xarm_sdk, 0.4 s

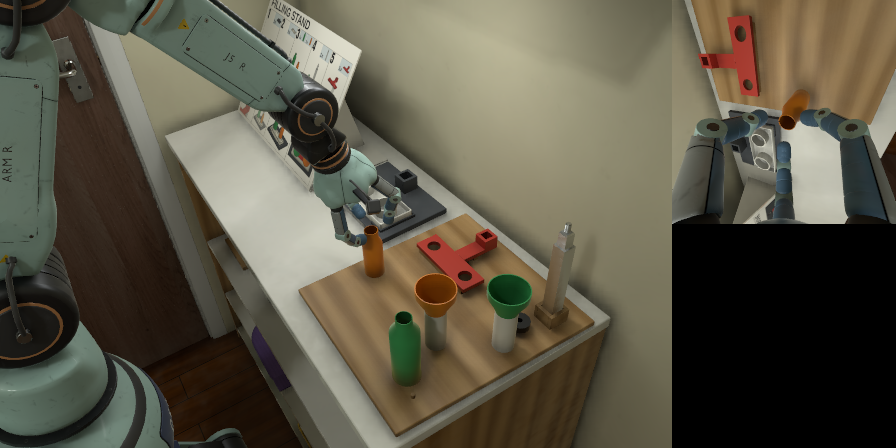R 441 12 123, 32 1 -95, -81 51 -27, 43, tips 0 -30 146, 25 15 146, -25 15 146. Base. Camera 115 -603 714, 31 70 -65, 87 -48 -11
arm.set_servo_cartesian([440.9, 11.9, 123.1, -163.9, 10.0, -119.4])
arm.set_gripper_position(256)
arm.move_thumb(0.0, -29.5, 146.3)
arm.move_index(25.4, 15.0, 146.4)
arm.move_middle(-25.2, 14.6, 146.4)
base.move(0.0, 0.0, 0.0)

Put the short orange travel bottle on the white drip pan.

arm.set_servo_cartesian([441.0, 12.3, 75.0, -163.8, 10.0, -119.4])
arm.move_thumb(0.0, -29.7, 146.3)
arm.move_index(25.6, 15.2, 146.0)
arm.move_middle(-25.4, 14.9, 146.4)
